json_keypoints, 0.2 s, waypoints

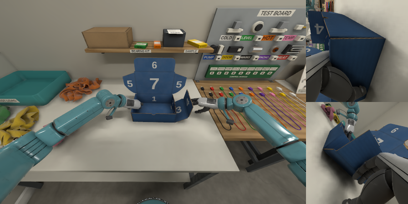R 589 -235 836, 33 36 -87, 27 85 46, 46, tips 15 16 125, 21 77 126, 4 77 125. L 627 109 824, 66 6 -75, 0 100 7, 4, tips 15 -39 123, 21 -58 124, 5 -58 124. Base. Head 0 44. Camera 181 0 1287, 72 0 -69, 0 -100 0
{"right": {"points": [549.5, -278.5, 940.5, 580.2, -263.2, 820.8, 598.2, -206.8, 851.0], "thumb": [15.0, 16.0, 124.9], "index": [21.2, 77.4, 125.7], "middle": [3.8, 77.3, 125.5]}, "left": {"points": [547.9, 102.8, 914.4, 627.0, 121.3, 825.3, 627.0, 97.7, 823.5], "thumb": [15.1, -39.0, 122.8], "index": [21.4, -57.6, 123.7], "middle": [4.7, -57.8, 123.9]}, "base": [0.0, 0.0, 0.000], "head": [0.001, 0.768]}

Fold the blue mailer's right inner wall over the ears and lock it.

{"right": {"points": [550.7, -265.8, 957.6, 582.2, -242.9, 839.3, 596.2, -187.0, 872.5], "thumb": [15.3, 15.9, 125.0], "index": [21.2, 77.5, 125.7], "middle": [3.9, 77.4, 125.4]}, "left": {"points": [546.5, 104.1, 902.2, 626.7, 121.7, 814.1, 626.8, 100.8, 812.4], "thumb": [18.0, -63.0, 111.9], "index": [20.1, -45.7, 118.5], "middle": [4.7, -50.8, 121.1]}, "base": [-0.1, 0.5, 0.000], "head": [0.002, 0.768]}
